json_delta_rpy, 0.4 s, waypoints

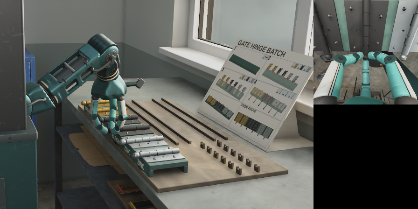R 215 -372 56, 1 -5 -100, -88 48 -3, 13, tips 0 -15 152, 13 7 152, -13 7 152. Base. Camera -1002 5 476, 89 -38 -26, -38 -93 5

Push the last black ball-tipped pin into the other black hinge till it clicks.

{"arm": {"position": {"x": 0.0, "y": 1.6, "z": 7.2}, "grip": 0.13, "thumb": {"thumb_x": 0.0, "thumb_y": -2.8, "thumb_z": -1.2}, "index": {"index_x": 1.9, "index_y": 1.2, "index_z": -1.2}, "middle": {"middle_x": -1.8, "middle_y": 1.2, "middle_z": -1.1}}}
